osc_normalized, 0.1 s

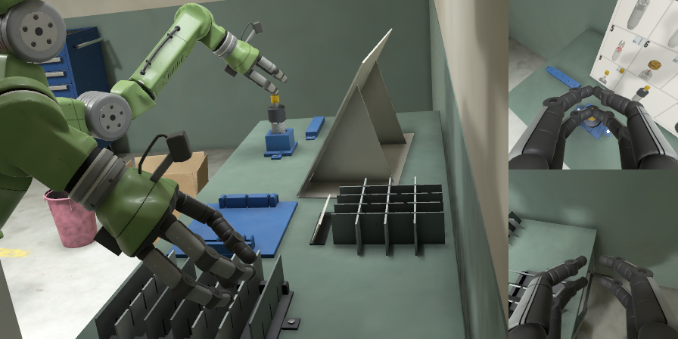R 598 -306 167, 69 16 -71, 23 -97 0, 17, tips 18 -16 146, 18 17 146, -18 17 146, -18 -17 146. L 441 619 169, 59 41 -69, 56 -83 -1, 0, tips 18 6 146, 18 -7 147, -18 -7 145, -18 5 145. Base. Camera 798 -843 469, -27 91 -32, 96 25 -12

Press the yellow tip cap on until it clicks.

[-0.001, -0.003, 0.000, 0.000, 0.000, 0.000, 0.72, 0.000, 0.000, 0.000, 0.000, 0.000, 0.000, 0.000, 0.000, 0.000, 0.000, 0.000, 0.000, -0.004, -0.002, -0.018, 0.000, 0.000, 0.000, 1.00, 0.000, 0.000, 0.000, 0.000, 0.000, 0.000, 0.000, 0.000, 0.000, 0.000, 0.006, 0.004, 0.000, 0.000, 0.000]
